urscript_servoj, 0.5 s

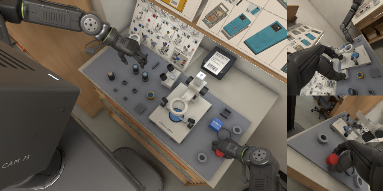R joints 22 47 -42 79 91 -65 -86, 426 -256 24, 0 0 -100, -1 100 0, 32, tips 13 16 105, 20 61 105, 6 61 106, -9 34 55, -18 33 50. L joints 104 79 -124 126 117 -26 -46, 404 189 269, 9 -24 -97, -37 89 -26, 59, tips 13 -3 104, 20 -75 106, 5 -75 105, -8 -34 55, -17 -33 50. Torso joints 847. Base. Camera 144 -141 883, 28 32 -91, 68 -73 -5
servoj([0.3787, 0.8143, -0.7373, 1.3744, 1.5826, -1.1329, -1.5056]) # right
rq_move(152) # right
set_thumb([0.013, 0.016, 0.105]) # right
set_index([0.020, 0.061, 0.105]) # right
set_middle([0.006, 0.061, 0.106]) # right
set_ring([-0.009, 0.034, 0.055]) # right
set_little([-0.018, 0.033, 0.050]) # right
servoj([1.8178, 1.3749, -2.1723, 2.1949, 2.0420, -0.4587, -0.8093]) # left
rq_move(68) # left
set_thumb([0.013, -0.003, 0.104]) # left
set_index([0.020, -0.075, 0.106]) # left
set_middle([0.005, -0.075, 0.105]) # left
set_ring([-0.008, -0.034, 0.055]) # left
set_little([-0.017, -0.033, 0.050]) # left
set_torso([0.847])
set_base([0.000, 0.000, 0.0000])

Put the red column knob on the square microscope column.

rq_move(211) # right
set_thumb([0.015, 0.038, 0.099]) # right
set_index([0.018, 0.050, 0.103]) # right
set_middle([0.005, 0.050, 0.102]) # right
set_ring([-0.009, 0.034, 0.052]) # right
set_little([-0.017, 0.033, 0.048]) # right
rq_move(67) # left
set_thumb([0.013, -0.002, 0.104]) # left
set_middle([0.005, -0.076, 0.105]) # left
set_little([-0.018, -0.033, 0.049]) # left
set_base([0.000, 0.000, -0.0001])
